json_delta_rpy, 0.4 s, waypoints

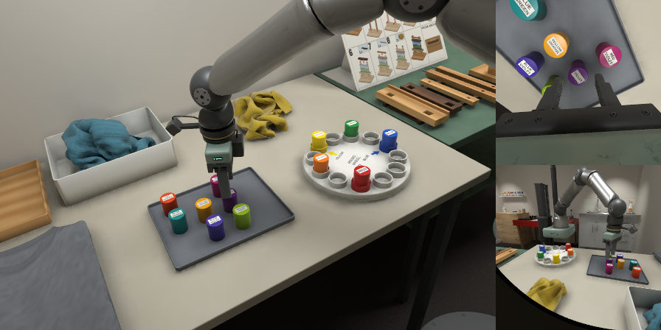R 483 -453 838, -1 0 -100, -50 -86 1, 50. Base. Camera 715 156 1361, -34 -73 -60, -87 48 -9

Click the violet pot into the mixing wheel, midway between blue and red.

{"arm": {"position": {"x": -0.3, "y": -0.2, "z": -37.6}}, "base": {"forward": -0.1, "left": 0.0, "turn_left": 0.0}}
